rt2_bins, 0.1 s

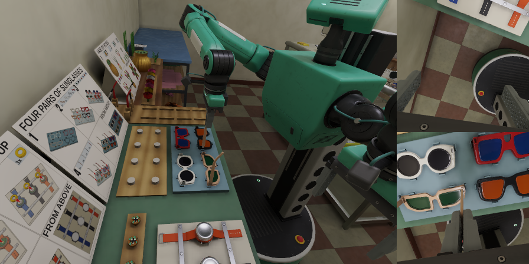R 454 10 148, 0 -1 -100, -18 -98 1, 3. L 367 447 223, 0 0 -100, 0 -100 0, 110. Base. Camera 710 564 524, -31 -77 -57, -95 30 11

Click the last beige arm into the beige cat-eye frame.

0 126 128 122 128 128 128 255 128 128 128 128 128 128 0 128 128 128
